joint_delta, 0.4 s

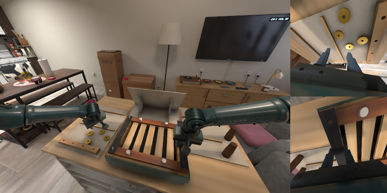R joints 105 44 -122 121 -100 66 -89, 403 -179 133, 14 -3 -99, 22 97 0, 31. L joints 93 46 -117 93 -121 66 -73, 560 320 102, 38 30 -87, -71 70 -7, 53. Torso joints 411. Base. Camera 120 1 582, 86 1 -52, 1 -100 0

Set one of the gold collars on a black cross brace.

R500501500500498500500469 L464471466491397447461500 B500500500
